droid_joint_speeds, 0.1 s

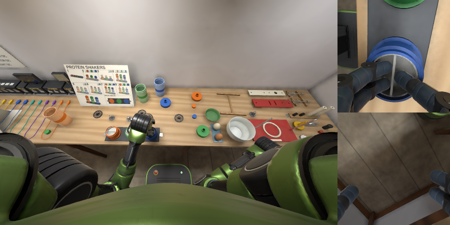R joints 59 -14 125 -34 -89 -126, 190 -520 -17, 0 0 -100, 48 88 0, 88, tips 0 -53 145, 12 52 147, -12 52 147. L joints -24 -13 140 -13 -94 -162, 358 118 62, -9 0 -100, 100 -2 -9, 3, tips 0 9 145, 12 -11 146, -12 -11 146. Torso joints 600. Base. Camera 98 -1 739, 51 0 -86, 0 -100 0

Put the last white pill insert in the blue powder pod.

[0.00, 0.00, 0.00, 0.00, 0.00, 0.00, 0.30, 0.000, 0.000, 0.000, 0.000, 0.000, 0.000, 0.000, 0.000, 0.000, -0.01, 0.17, 0.16, -0.05, -0.30, -0.04, 0.97, 0.000, 0.000, 0.000, 0.000, 0.000, 0.000, 0.000, 0.014, 0.000, 0.000, 0.000, 0.000, 0.00]
